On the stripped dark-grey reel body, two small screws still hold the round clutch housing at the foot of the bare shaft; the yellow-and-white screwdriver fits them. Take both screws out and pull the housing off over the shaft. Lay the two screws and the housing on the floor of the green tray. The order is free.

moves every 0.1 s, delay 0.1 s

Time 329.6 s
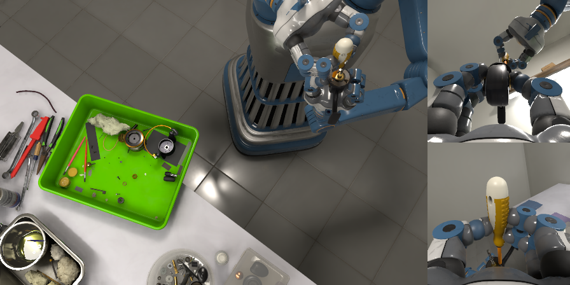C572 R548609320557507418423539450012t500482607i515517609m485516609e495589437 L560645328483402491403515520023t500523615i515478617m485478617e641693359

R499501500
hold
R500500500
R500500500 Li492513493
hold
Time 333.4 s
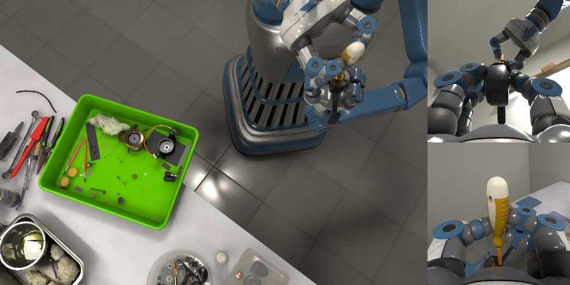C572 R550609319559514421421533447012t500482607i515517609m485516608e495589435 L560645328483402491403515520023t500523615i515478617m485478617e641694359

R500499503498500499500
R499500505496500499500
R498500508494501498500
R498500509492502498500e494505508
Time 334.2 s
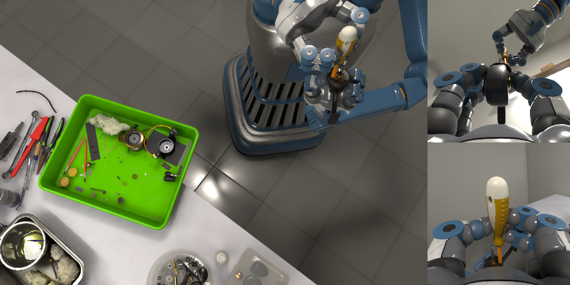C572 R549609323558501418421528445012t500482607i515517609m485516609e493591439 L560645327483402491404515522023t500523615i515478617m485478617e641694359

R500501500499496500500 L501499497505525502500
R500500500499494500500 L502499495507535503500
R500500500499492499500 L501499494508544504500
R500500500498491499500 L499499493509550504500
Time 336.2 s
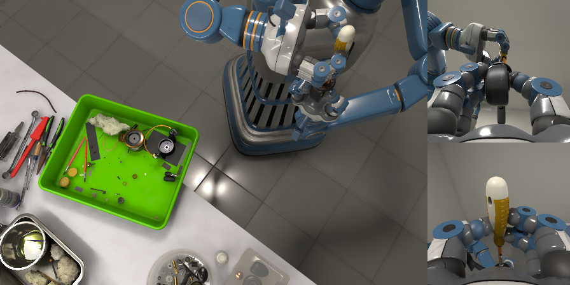C572 R548610323594490469472522407012t500482607i515517608m485516609e502584411 L552647325481402493570491430023t500523615i515478617m485478617e633679352

R501499500498491499500 L502497508509552504500
R500500500498491499500 L503497507509552504500
R500500500498491499500 L505497506510552504500
R500500500498491499500 L507497505510552504500
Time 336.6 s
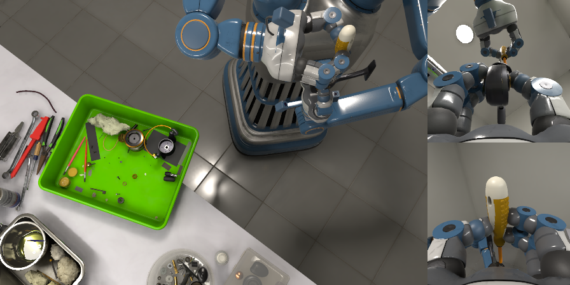C572 R548610323598488483485520403012t500482607i516517608m485516609e508584402 L553646328482402493498507400023t500523615i515478617m485478617e634676352

R501499500498492499500 L507497504509549504500
R501499500498493499500e512502482 L506497502508544504500
R500500500498494499500 L505497501506536503500
R500500500499495499500 L504498500504526502500
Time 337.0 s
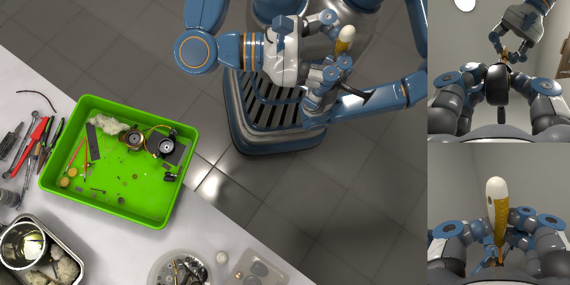C572 R548610323599486495497518402012t500482607i516517608m485516609e513585394 L556646330483402492433517427023t500523615i515478617m485478617e636674352

L502498500502514501500
hold
hold
hold
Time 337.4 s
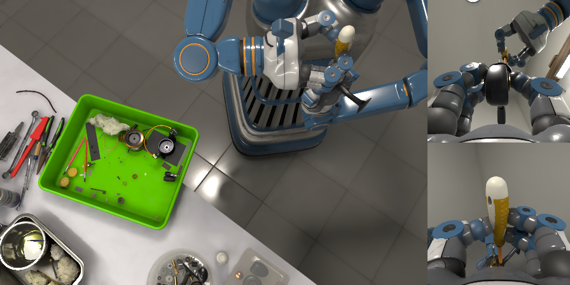C572 R548610322599486498501517401012t500482607i516517608m485516609e514585391 L557646330483402493421518441023t500523615i515478617m485478617e637674352

hold
R501500500
L500499501
L500500501
hold
L500500500
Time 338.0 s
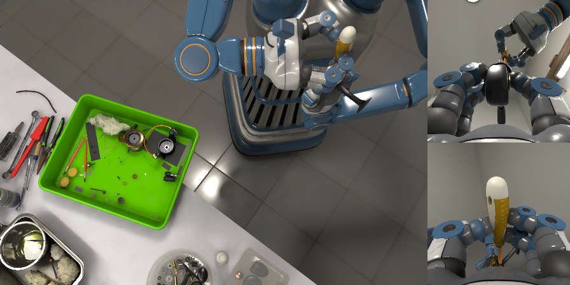C572 R549610322599486498501517402012t500482607i515517608m485516608e514585391 L557646330483402493421518441023t500523615i515478617m485478617e637674352

Ri500490494 L500500500
hold
L500501501
hold
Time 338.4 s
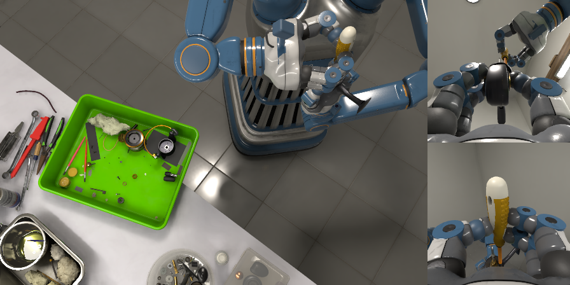C572 R549610322599486498500517401012t500482607i515517609m485516608e514585391 L557646329483402493421518441023t500523615i515478617m485478617e637674352

L500501500
L500501500
hold
L501500501
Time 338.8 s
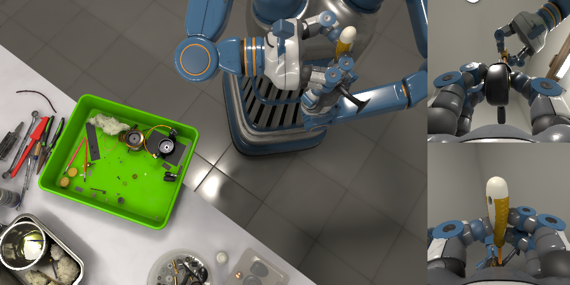C572 R549610322599486498500517401012t500482607i515517609m485516608e514585391 L557647329483402493421518441023t500523615i515478617m485478617e637674352

hold
hold
hold
R500499501500502501500 L498500501498489499500
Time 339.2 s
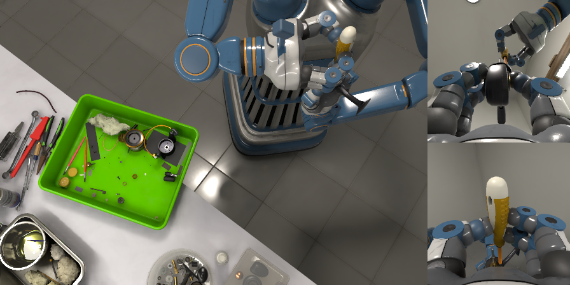C572 R549610322599486498500517401012t500482607i515517609m485516608e514585391 L557647330483402493421518441023t500523615i515478617m485478617e637675352

R500499501501504501500 L496500501495475498500
R499499501501507501500 L495500500493464497500
R500499500501509501500 L494501499491455496500
R500499501502509501500 L495501499490449495500e498502500
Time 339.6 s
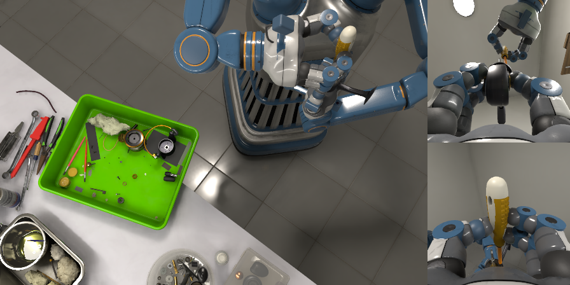C572 R549610322599487490492518402012t500482607i515517609m485516608e513585395 L555648329482402493454514413023t500523615i515478617m485478617e636676352

R499499501502509501500 L496500498490447495500e499501500
R499499501502510501500 L497499496490446495500e499502500
R500499501502510501500 L497499496489445495500
R500499501502510501500 L498499497489445495500
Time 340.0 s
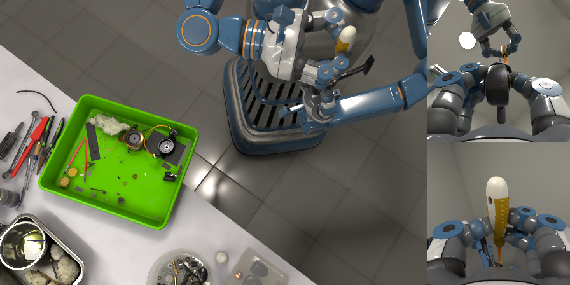C572 R548609322596489475478521405012t500482607i515517609m485516608e507584405 L554648328480402493533500406023t500523615i515478617m485478617e635677352

R499499501502510501500 L499499497490446495500
R499499501502510501500 L500499497490446496500
R500499501502510501500 L500499498489445495500
R499499501502510501500 L501498498489445495500
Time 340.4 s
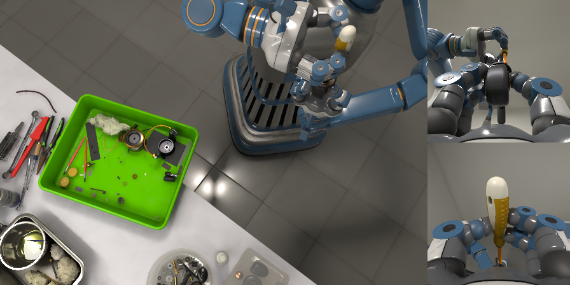C572 R548609323591491461464524410012t500482607i515517609m485516608e500585415 L553648327479403492591483462023t500523615i515478617m485478617e636679353

R499499501502510501500 L502498498489446495500
R499499502501510501500 L501498499490446495500
R499499503500510500500 L501498499490445496500
R499498503499511500500 L501497499489445496500
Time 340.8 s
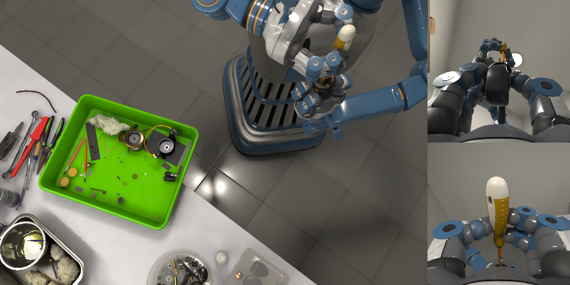C572 R548609323584493447450525417012t500482607i515517609m485516608e494588424 L554647326479403490586476544023t500523615i515478617m485478617e637682354

R499498503499511500500 L500497499489445495500
R499499504499511500500 L500497499489446495500
R499499505498511500500 L501498499489446495500
R499499505498510500500 L500498499490445495500
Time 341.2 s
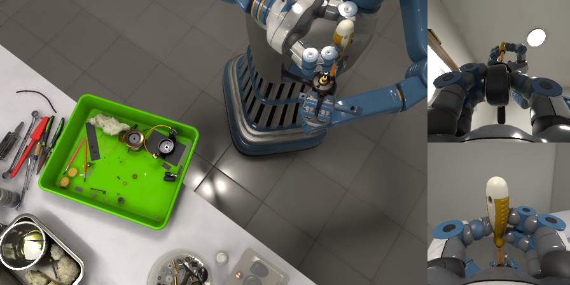C572 R548609324574492434437524426012t500482607i515517609m485516608e490591432 L554647325480403489522485596023t500523615i515478617m485478617e637686355

R499499504499510500500 L500497498490445496500
R499499504499511499500 L501497498489446496500e497504501
R500499504499510499500 L502498497489446495500e499494498
R500500503500509500500 L503498498490450495500
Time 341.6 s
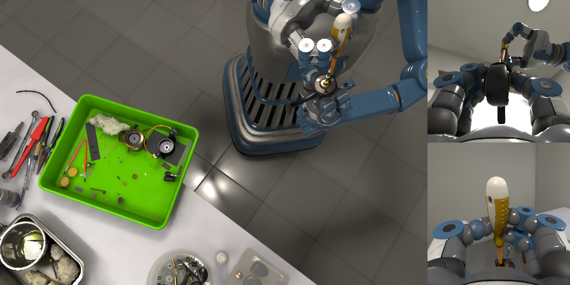C572 R547608326563490423426523437012t500482607i515517609m485516608e489593438 L554646324482402489443501582023t500523615i515478617m485478617e636690356

R499500502501509500500 L503498498491456496500
R500499501501507499500 L502498498493464497500e500503501
R500499500501505499500 L502498499495473498500
R500500500500503500500 L501499500496482499500
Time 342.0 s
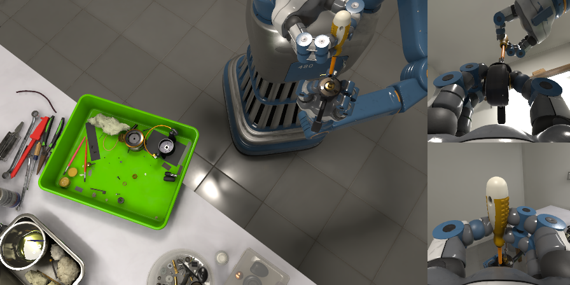C572 R547608327553490416419524446012t500482607i515517609m485516608e492592442 L555645323483402490406513532023t500523615i515478617m485478617e636690356

R500500501500502500500 L501499501497489499500
L500499501
L500499500500499500500
hold
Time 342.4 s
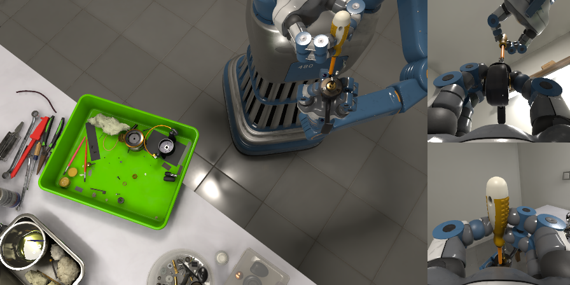C572 R547608327551490414418524449012t500482607i515517609m485516608e494591443 L556645323483402491403515518023t500523615i515478617m485478617e636690356

hold
R501499499
hold
R502500499
R502500499
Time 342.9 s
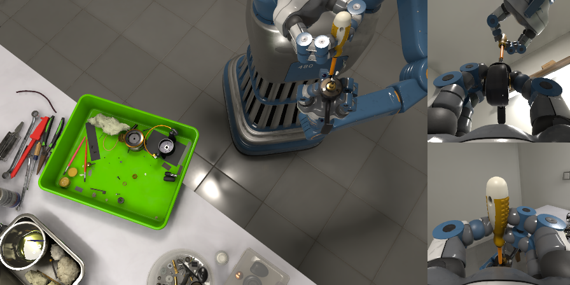C572 R547608326551490414418524448012t500482607i515517609m485516608e494591442 L556645323483402491403515518023t500523615i515478617m485478617e636690356

hold
R500499500
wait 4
R500500500
hold
hold
R500500501
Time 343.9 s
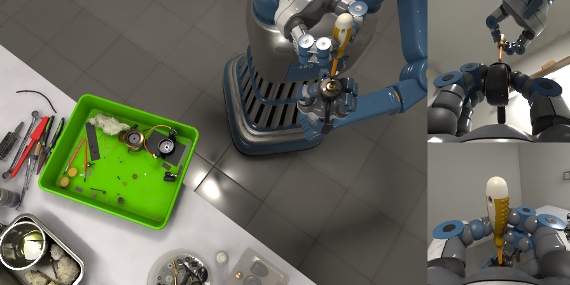C572 R548609326551490414418524448012t500482607i515517609m485516608e495590441 L556645323483402491403515518023t500523615i515478617m485478617e636690356

hold
R501500501
hold
R501500501
hold
R501500501
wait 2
R501499501
hold
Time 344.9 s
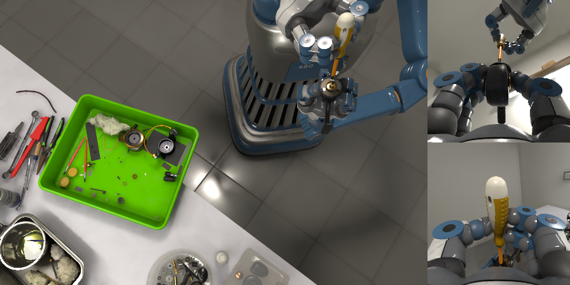C572 R548609326551490414418524448012t500482607i516517609m485516608e495590442 L556645323483402491403515518023t500523615i515478617m485478617e636690356

hold
R500500501
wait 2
R500500501
hold
R499500501
